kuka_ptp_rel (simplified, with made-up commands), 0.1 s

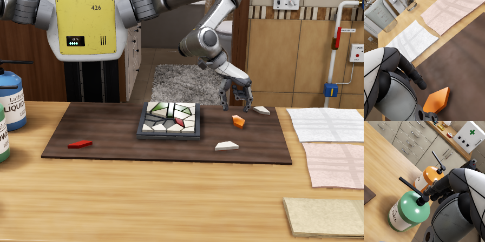R joints 90 69 -45 94 -100 96 -137, 613 -238 322, 0 0 -100, 100 0 0, 104, tips 9 -10 133, 25 112 135, 7 113 135, -11 113 131. L joints 101 75 -113 109 72 -84 130, 644 465 67, 0 1 -100, -25 -97 -1, 27, tips 14 -21 135, 16 -81 136, 7 -47 80, -11 -44 71. Torso joints 616. Base. Camera 2103 89 733, -89 13 -43, 13 99 1

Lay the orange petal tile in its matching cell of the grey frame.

L: PTP_REL {A1 -0.27, A2 0.09, A3 -0.08, A4 -0.20, A5 -0.24, A6 0.31, A7 -0.12}
L: GRIP(27.3)
